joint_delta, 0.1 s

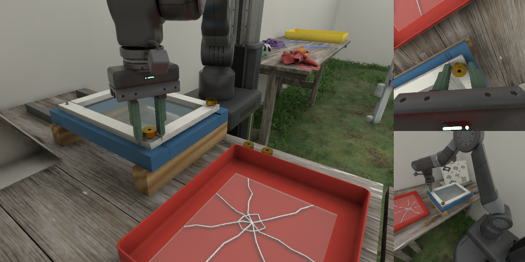R joints -25 44 67 0 69 -41, 615 185 120, 0 0 -100, 91 -41 0, 34. Torso joints 413. Base. Camera 904 496 336, -73 -51 -46, -58 82 1

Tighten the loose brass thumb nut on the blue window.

R499500500498499202500 B500500500
